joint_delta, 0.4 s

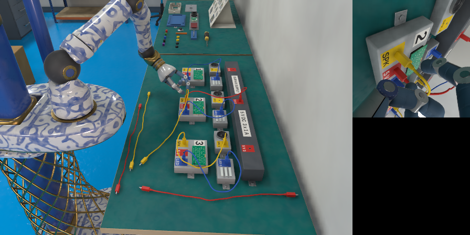R joints -46 58 20 102 -84 72 156, 444 300 76, 69 -41 -59, 51 -30 81, 34, tips 0 28 102, 20 11 146, -20 12 146. Torso joints 588. Base. Camera 484 -824 780, -5 79 -61, 100 5 -2

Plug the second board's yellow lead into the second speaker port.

R587387561579587493269501t500500499i500500500m500500500 B500500500
